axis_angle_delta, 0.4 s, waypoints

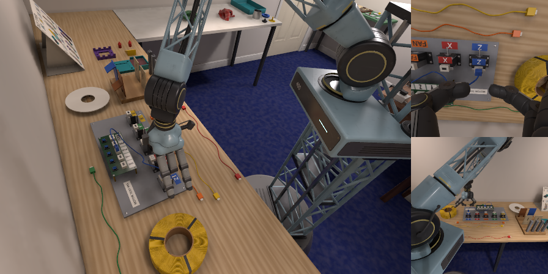R 636 131 148, 4 1 -100, -46 89 0, 31, tips 0 -28 158, 30 124 158, 0 26 160, -30 124 157. Base. Camera 601 589 762, -14 -68 -72, -99 7 12

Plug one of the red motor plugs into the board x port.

position: -2.4 -13.5 0.7; rotation: -0.05 0.11 -0.99 20.8; gripper: 3.0; thumb: 0.0 0.0 0.0; index: 0.0 0.0 0.0; middle: 0.0 0.1 -0.1; ring: 0.0 -0.1 0.1
base: 0.0 0.0 0.0
